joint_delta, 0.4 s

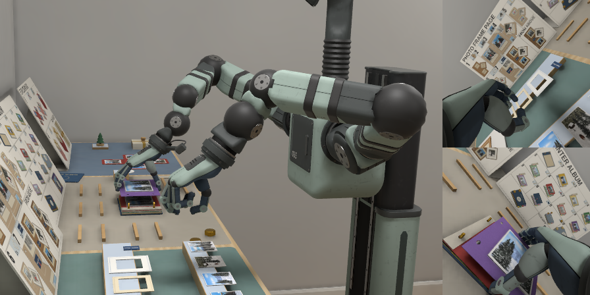R joints 122 46 58 121 58 22 -21, 505 -194 44, 3 1 -100, 100 3 3, 81, tips 13 -14 101, 17 94 101, 3 93 103, -10 94 100. L joints 154 68 43 120 66 2 -42, 469 331 134, 1 -1 -100, -100 0 -1, 9, tips 15 -24 91, 15 -55 92, 5 -37 62, -8 -34 55. Torso joints 606. Base. Camera 648 1364 469, -22 -96 -19, -97 22 3

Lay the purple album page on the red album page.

R497482502501504504520499t499514503i500490504m500494501r500496501 L500500500500500500500499t500500500i500500500m500500500r500500500 B500500500
